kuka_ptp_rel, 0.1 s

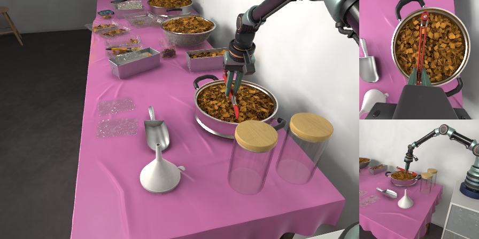R joints 5 62 61 46 8, 591 -50 154, 20 -2 -98, -22 -98 -3, 11. Camera -61 269 582, 78 -18 -60, -23 -97 0

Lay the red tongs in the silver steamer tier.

PTP_REL {A1 1.63, A2 3.12, A3 -5.14, A4 2.10, A5 -1.40}
GRIP(0.0)
